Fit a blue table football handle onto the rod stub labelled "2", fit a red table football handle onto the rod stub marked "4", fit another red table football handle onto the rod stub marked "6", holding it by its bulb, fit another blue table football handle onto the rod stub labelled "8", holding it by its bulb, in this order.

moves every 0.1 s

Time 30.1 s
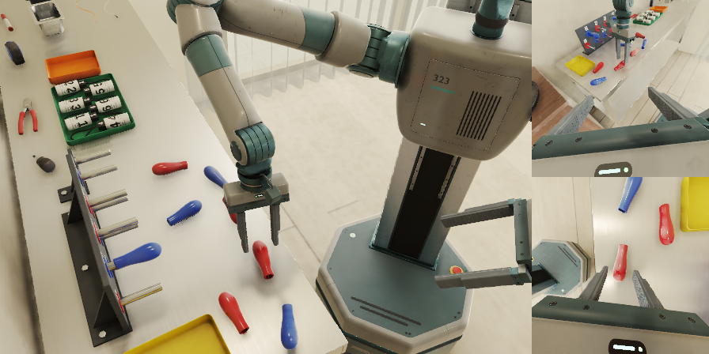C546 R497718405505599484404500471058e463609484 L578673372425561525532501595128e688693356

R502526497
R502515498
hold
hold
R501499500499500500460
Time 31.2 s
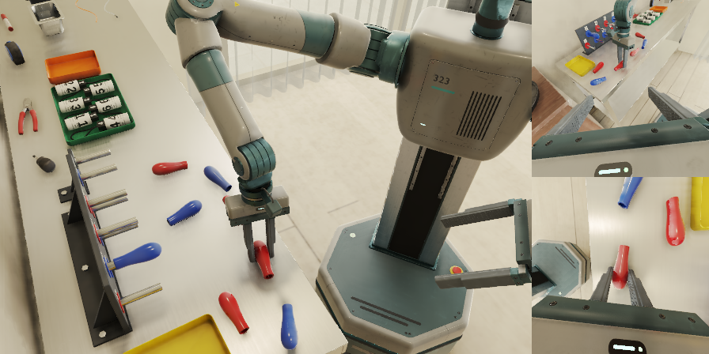C546 R497725404505598483404500471034e463612480 L578673372425561525532501595128e688693356

R493478503500508500500
R488471504499515500500
R485472506499520500500e498495522
R481476507499524499500e498496523
R478478508498525499500
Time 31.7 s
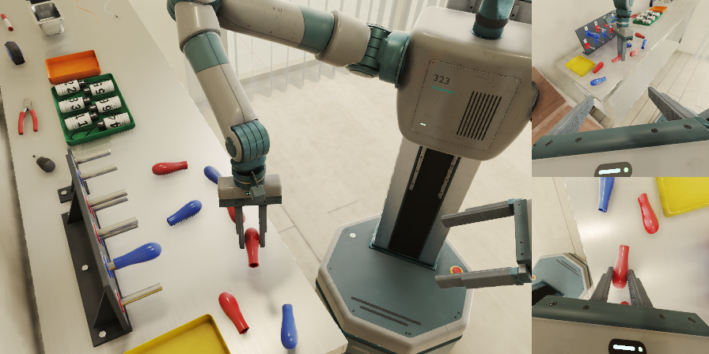C546 R491715406501598481400501495034e462609488 L578673372425561525532501595128e688693356

R476480508498525500500
R476481509498525500500
R475482508499525500500
R474483508499526500500
R473484509499526500500
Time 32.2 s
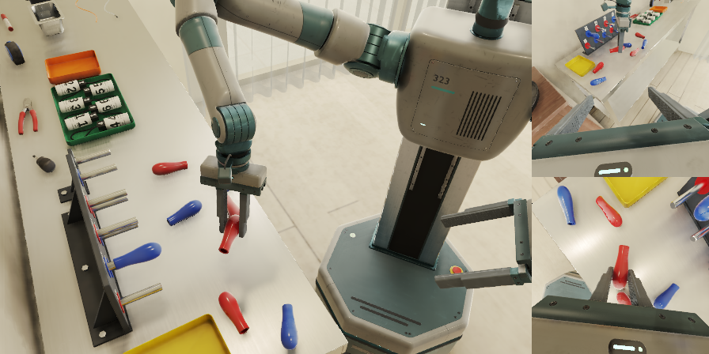C546 R480708409495598480405502532034e462608497 L578673372425561525532501595128e688693356

R473485509498526501500
R473485509498525501500
R473486509498525501500e501498510
R472486508499525501500e500499508
R472487508499525501500
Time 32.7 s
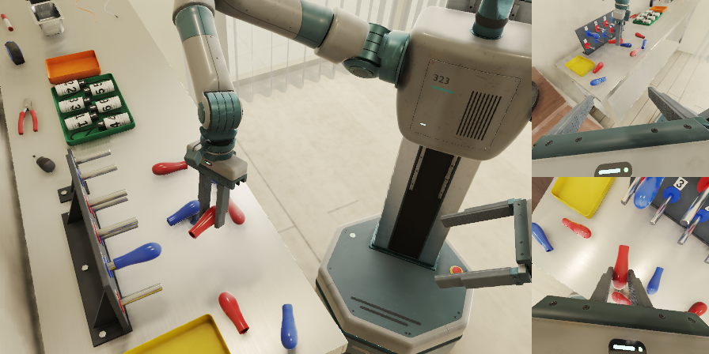C546 R468702412487597480423502564034e462607504 L578673372425561525532501595128e688693356

R471488508499525501500
R471488507499526501500
R471489506498526501500
R471490504499524502500
R469492501499517502500
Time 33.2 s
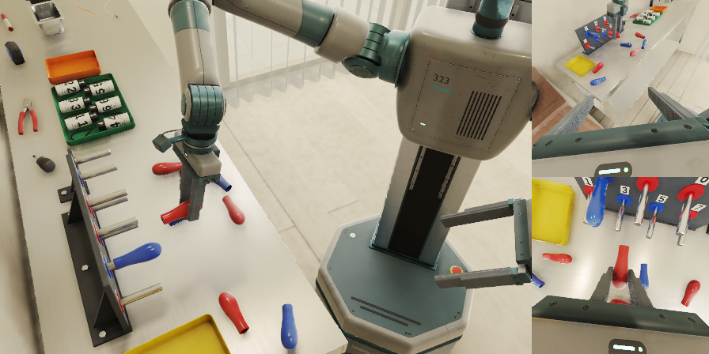C546 R456698415480597485450503587034e463606506 L578673372425561525532501595128e688693356

R469493497500510501500
R478495497
R488496498
hold
hold
hold
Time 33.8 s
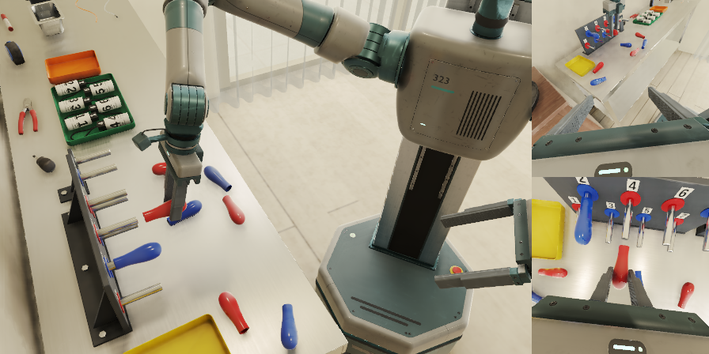C546 R448697414478597486456503590034e463606504 L578673372425561525532501595128e688693356

hold
R498499498
R494498496
R492498495
R492498496
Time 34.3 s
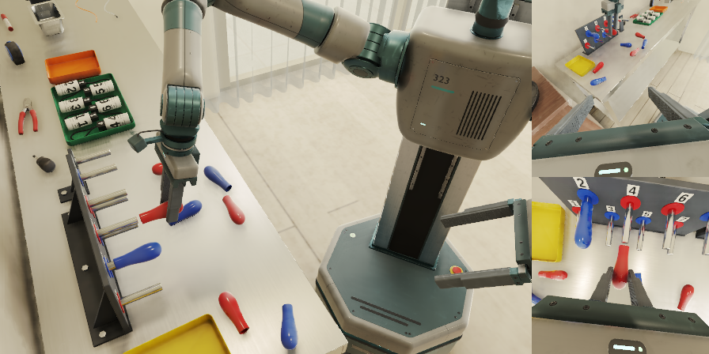C546 R446697412478597486456503590034e463605503 L578673372425561525532501595128e688693356

R493498496499500501500
R493498497
hold
hold
R500499500
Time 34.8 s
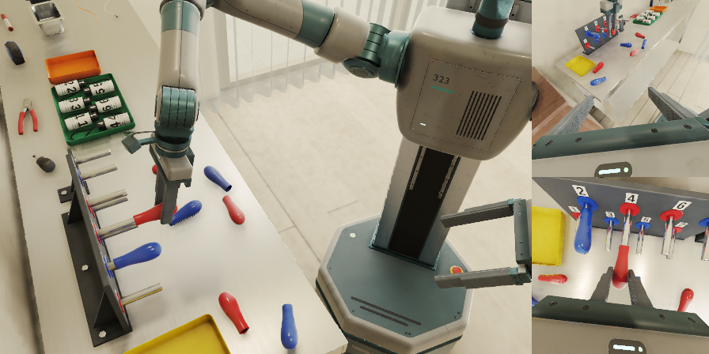C546 R444697411478596485455503589034e463606502 L578673372425561525532501595128e688693356

hold
hold
R495498497
R488498494
R482498491
R480499490
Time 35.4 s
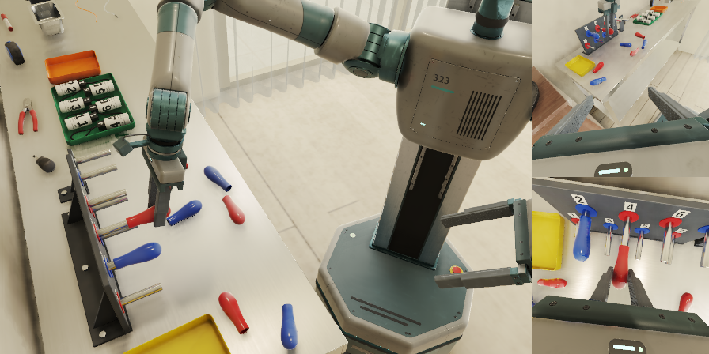C546 R440697409478596486455503589034e463606500 L578673372425561525532501595128e688693356

R480498490
R480498490
R479499490
R477498489e498507485
R478499490e499505486
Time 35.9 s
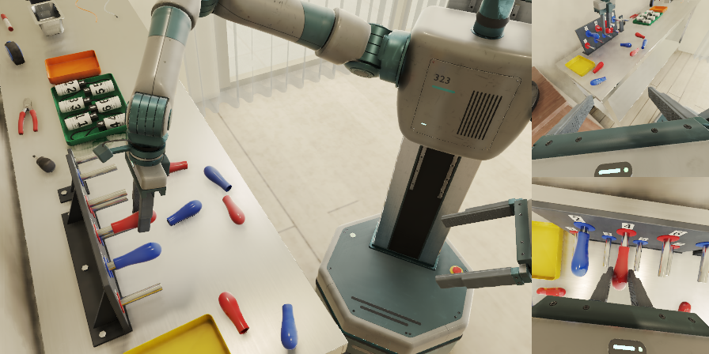C546 R433697405479597486455503589034e463607495 L579673372425561525532501595128e688693356

R482499491e499505487
R487498494
L501499501
hold
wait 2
R499498500
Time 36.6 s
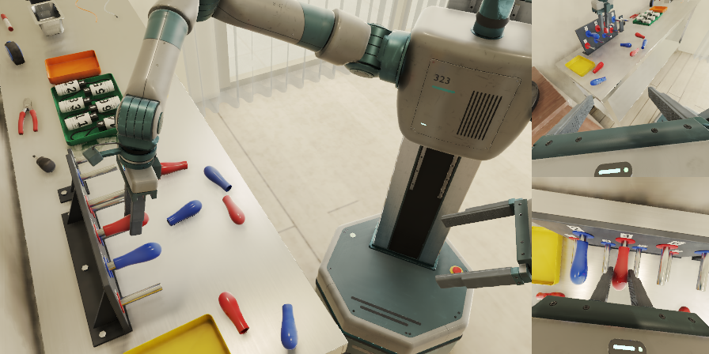C546 R429697403479597486455503589034e462608493 L579673372425561525532501595128e687693356

R501498501
R502498501
hold
hold
hold
hold
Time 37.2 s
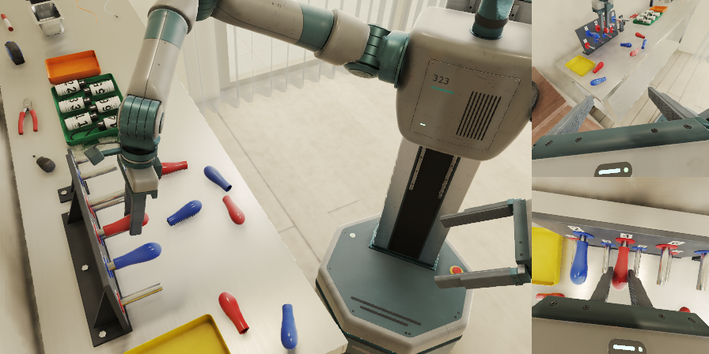C546 R429697403478596485455503589034e462608494 L578673372425561525532501595128e687693356

hold
R503498502
hold
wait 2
R503498502500500500524
hold
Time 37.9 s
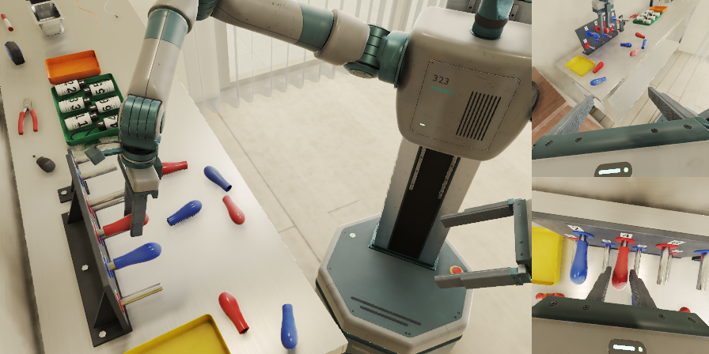C546 R429697403478596485455503589042e462608494 L578673372425561525532501595128e688693356

hold
hold
R507495503
R518486508
R528479514501503500500
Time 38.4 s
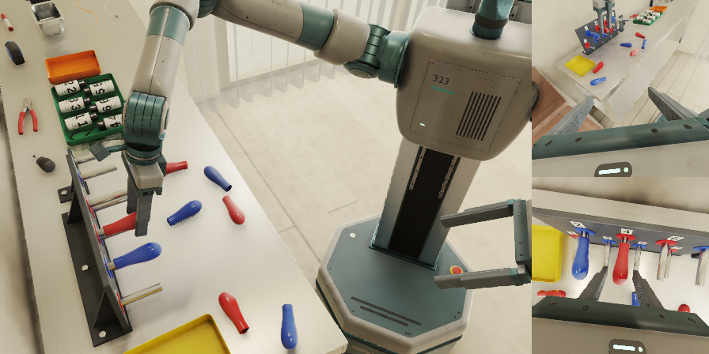C546 R432694405478596485455503589058e463607496 L578673372425561525532501595128e688693356

R534477518501509499500
R534480518501515499500
R532485517502520499500
R530488516502522499500
R529490516502524499500e508484493
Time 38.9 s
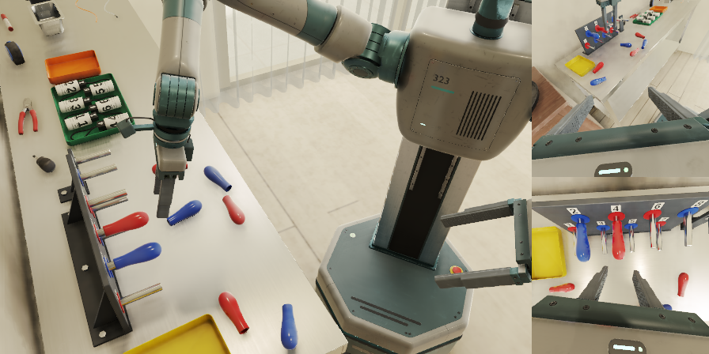C546 R445688412476597492478502597058e466599499 L578673372425561525532501595128e688693356

R529492516502524498500
R530493516502524498500
R530495516502524498500
R531496515501524498500
R531498515501524498500
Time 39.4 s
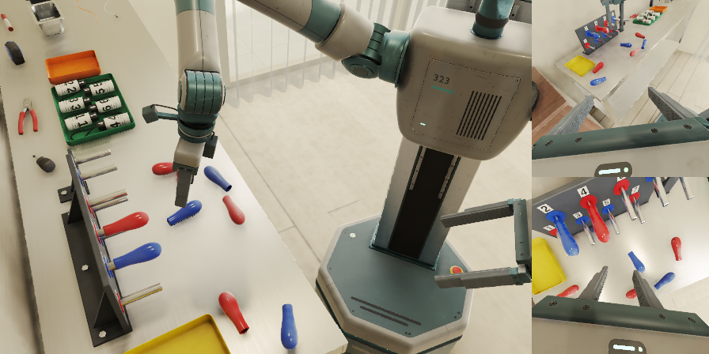C546 R456686418477597501509501600058e469593498 L578673372425561525532501595128e688693356

R531501515501524498500
R531503515502524498500
R531505514501524498500
R531508514501524498500e504495490
R530511514501524498500e503497491
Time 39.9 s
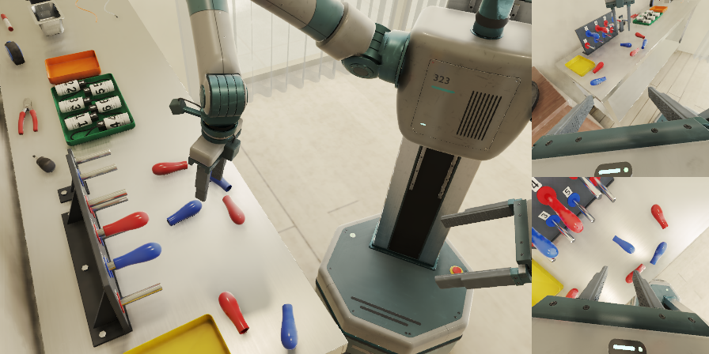C546 R470688424482598511546499589058e473588495 L578673372425561525532501595128e688693356

R527515513501524497500
R525518512500524497500
R523521510500524498500
R521524510500524498500
R518526508500523498500
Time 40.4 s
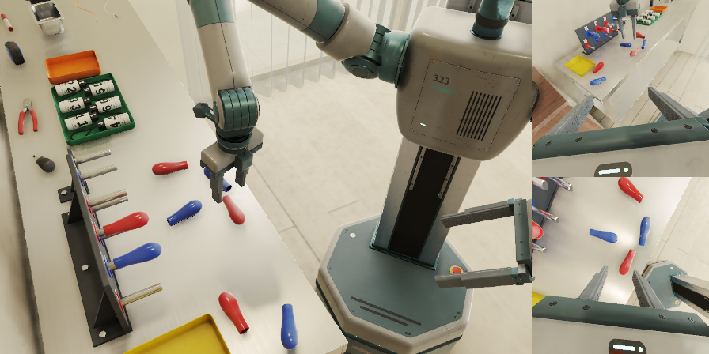C546 R479697428489598516574497568058e473588491 L578673372425561525532501595128e688693356

R514528506500523497500
R510528504499521498500
R507526503499517498500
R504520502499511499500
hold
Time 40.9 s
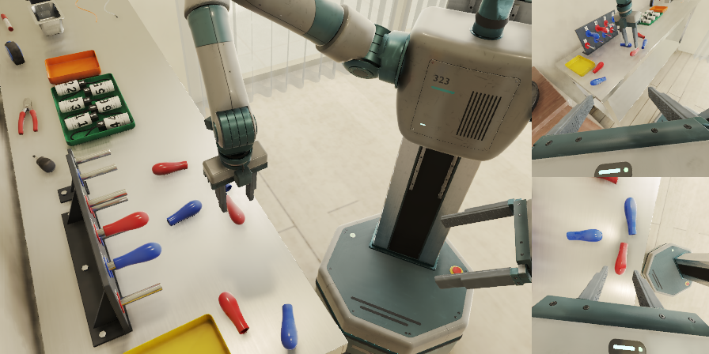C546 R482707430496598518588495547058e472591486 L578673372425561525532501595128e687693356

R501504501500502500500
hold
hold
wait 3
R500499500
hold
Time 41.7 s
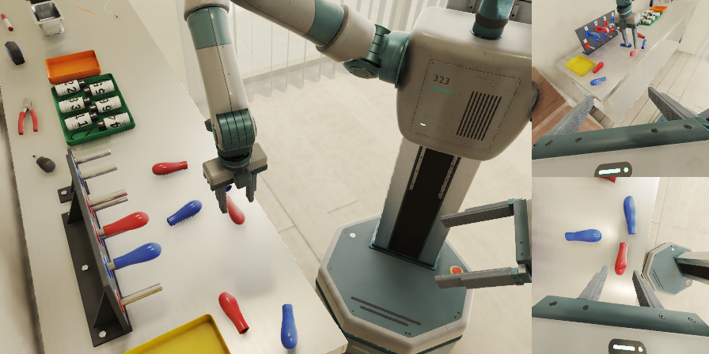C546 R482708430496598518589495546058e472592485 L578673372425561525532501595128e688693356

hold
hold
R500510504e495508497
R500522506e493513494
R499533509e491518490
R499536509e494516486
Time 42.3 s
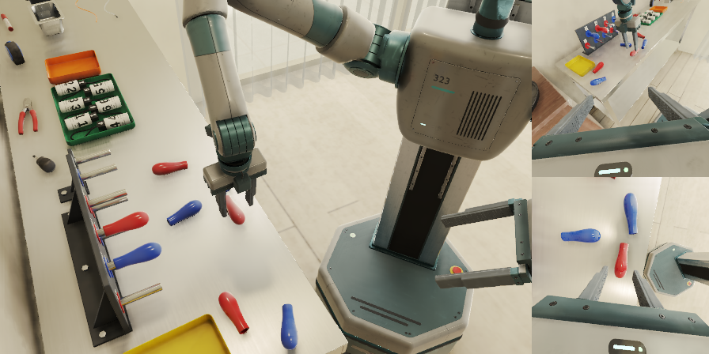C546 R482712431496598518588495546058e470595484 L578673372425561525532501595128e688693356

R499532507e498509482
R500526506e503503480
R501515504e504499485
hold
hold
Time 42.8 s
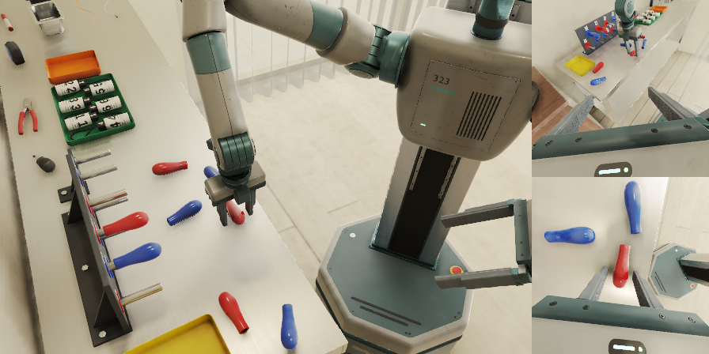C546 R482724433496598518589495546058e470596479 L578673372425561525532501595128e687693356

R500499501500500500460
R500499500500500500460
R501499500500500500460
R501499500500500500490
R501499501500500500490
R501499501500500500490
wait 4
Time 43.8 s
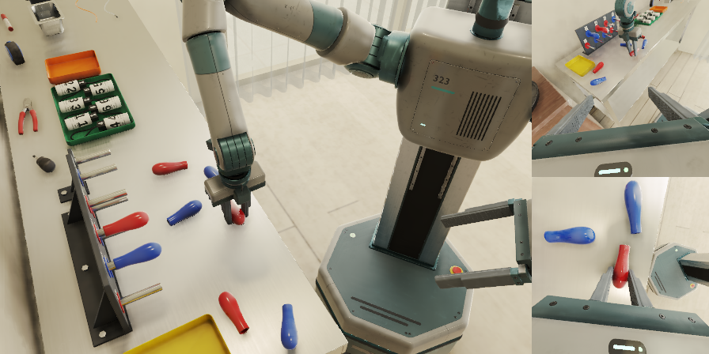C546 R481724433496598518589495546034e470597478 L578673372425561525532501595128e687693356

R499490501500497501500
R496481502500493501500
R492475502500487501500
R490476503501482501500
R487479504501478502500
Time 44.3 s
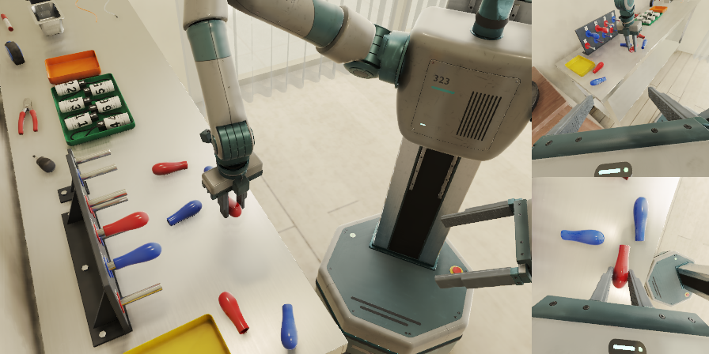C546 R479717434493598517580495559034e471593483 L578673372425561525532501595128e687693356

R485481503501476502500
R484482503500476502500
R483482503500477502500
R482483504500477502500
R481484504501477502500
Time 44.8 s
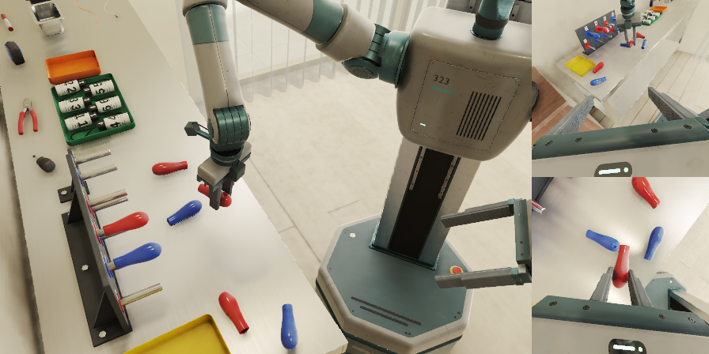C546 R472711434486598514559497581034e471591491 L578673372425561525532501595128e688693356

R480485504501476502500
R481486503500476502500
R480486503500477502500
R480486503499477502500
R480487503499477502500
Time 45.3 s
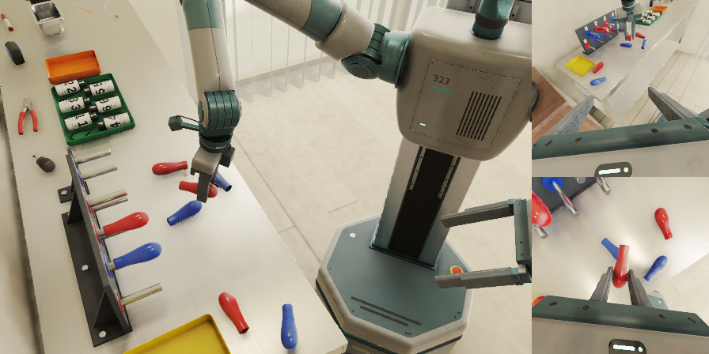C546 R463705436479598507525498597034e470592501 L578673372425561525532501595128e687693356

R480487502499477502500
R480488502500476503500
R480488502500477503500
R480489502499477502500
R480489501499477502500
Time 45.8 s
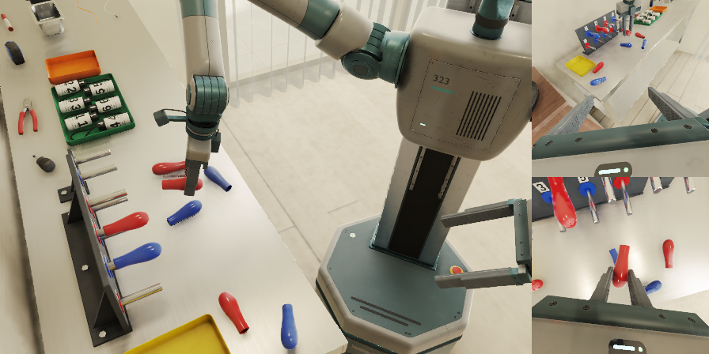C546 R454700436476597499491499600034e469596512 L578673372425561525532501595128e687693356

R479490501499476502500
R479490500499476502500
R479491499499477501500
R479492498499478501500
R476493495499484501500
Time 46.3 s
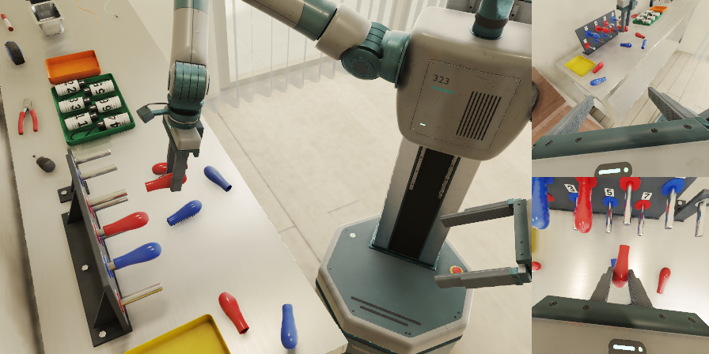C546 R446698436477597490461500592034e467602522 L578673372425561525532501595128e687693356

R475494494
R481495495
hold
R498498499
hold
hold
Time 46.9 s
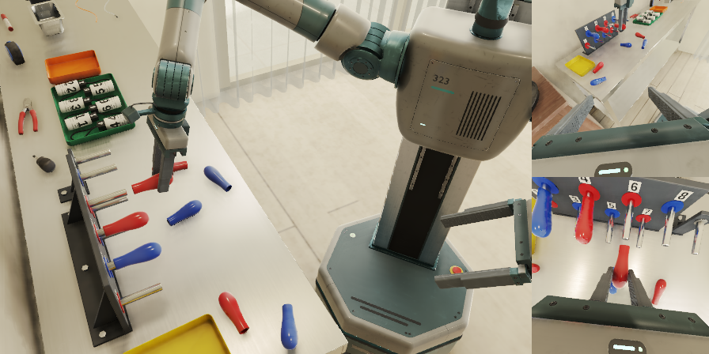C546 R438696434477596488454500589034e466604522 L578673372425561525532501595128e688693356

hold
R498498499
R495498497
R492498496
R492498495
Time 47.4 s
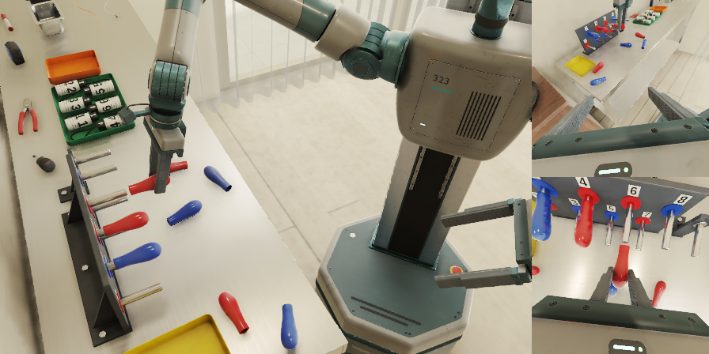C546 R436696433477597488455500589034e466604521 L578673372425561525532501595128e687693356

R492498496
R493498496
R496498498
hold
hold
hold
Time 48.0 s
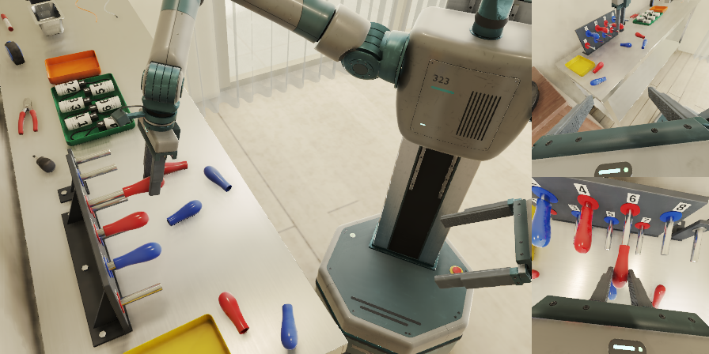C546 R434696431477596488454500589034e465604519 L578673372425561525532501595128e687693356

R495498497
R488498494
R482498491
R480498490
R480498491
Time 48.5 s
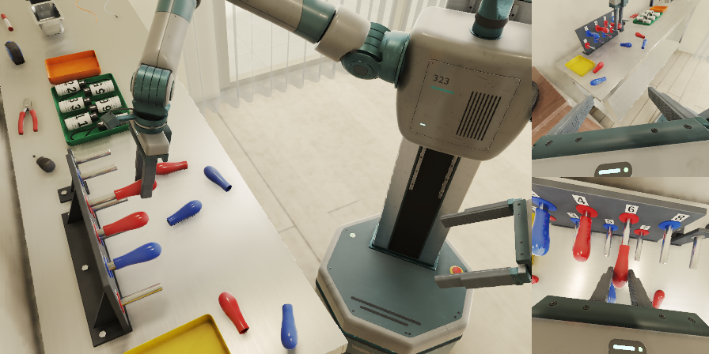C546 R429696429477597488454500589034e465604516 L578673372425561525532501595128e688693356

R480498491
R479499490
R477498489
R478499489
R481499491
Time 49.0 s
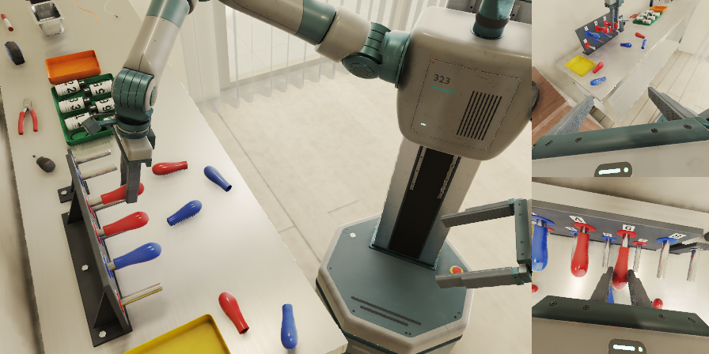C546 R422696425478597488454500589034e464605510 L578673372425561525532501595128e687693356

R487498494
hold
hold
hold
hold
R499498500
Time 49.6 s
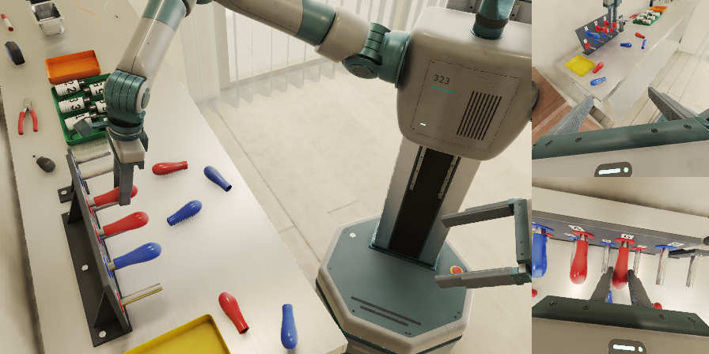C546 R419696424478597488454500589034e463605508 L578673372425561525532501595128e687693356

R501498501
hold
hold
hold
R502499501500500501524
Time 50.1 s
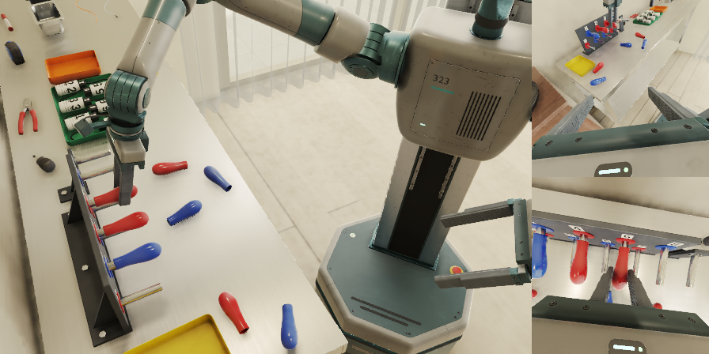C546 R419696424477597488454500589034e463605508 L578673372425561525532501595128e687693356

hold
hold
R501498501
R503496502
R513490507
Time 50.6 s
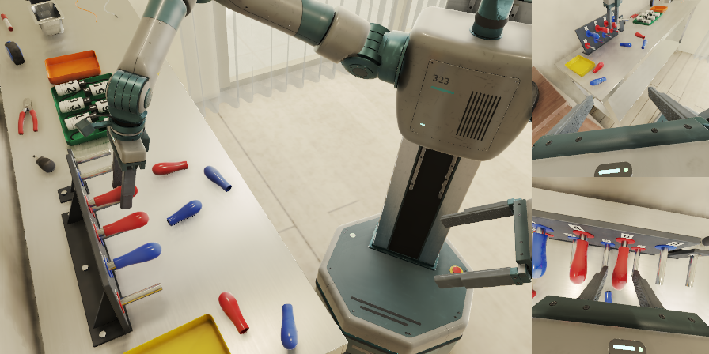C546 R419696424476596488454500589058e464605508 L578673372425561525532501595128e688693356

R526483512500499500500e503497520
R543481519500497498500e505496530
R556485525501494497500e505500534
R563498527503492496500
R564512527503491496500
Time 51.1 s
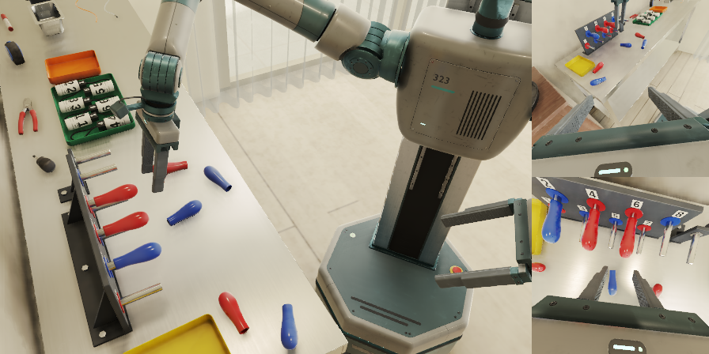C546 R435691431479597487450501586058e466604521 L578673372425561525532501595128e688693356

R559528524504491496500
R552539520503491496500
R538543514503493496500
R523538508502494497500
R511525504
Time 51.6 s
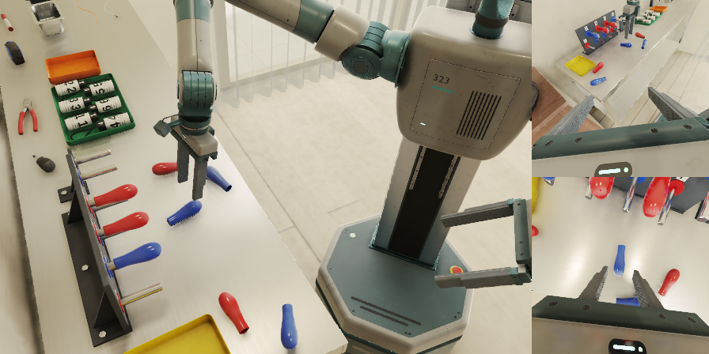C546 R454707439485598489440500580058e464610526 L578673372425561525532501595128e688693356

R505512501
hold
R502500501
hold
R501499501
R500504500
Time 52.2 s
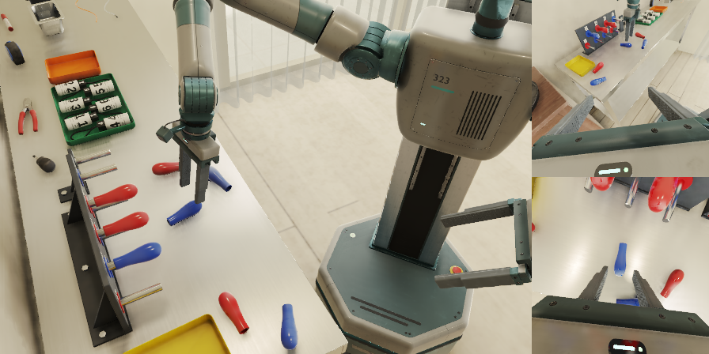C546 R455709439486598489439500579058e463612525 L578673372425561525532501595128e688693356

R499515499
R497526498
R495534497
R495534496
R497529497
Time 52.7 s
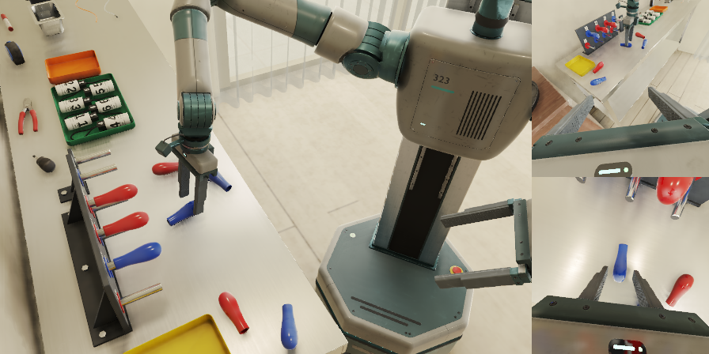C546 R453719437486598490439500579058e461615521 L578673372425561525532501595128e688693356

R499520498
R500510500
hold
hold
R501498500500500500460
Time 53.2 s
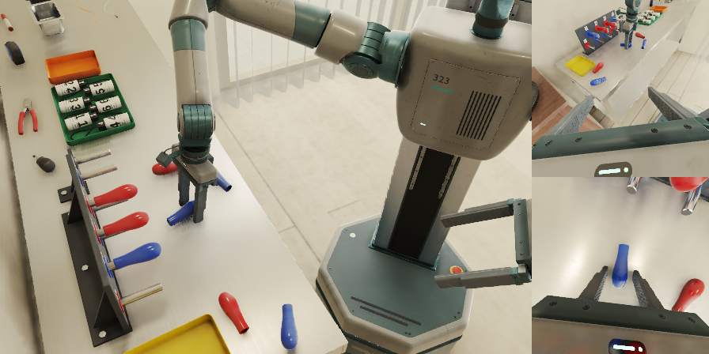C546 R453725437486598489439500579058e460617519 L578673372425561525532501595128e688693356

R501498500500500500460
R501498500500500500460
R501499501500500500490
R501499501500500500490
R501499501500500500490
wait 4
R499485504500501501500
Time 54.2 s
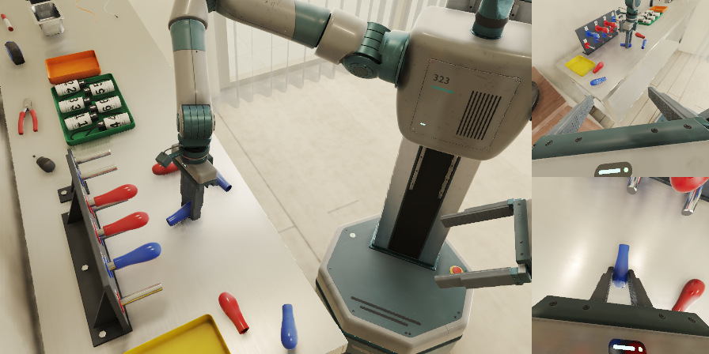C546 R453725437486598489439500579034e460617519 L578673372425561525532501595128e688693356

R496472507500503501500
R490460514499505502500e506502530
R486456521499507503500e511490531
R479456529499508504500e515482533
R474457534499509505500e519473529
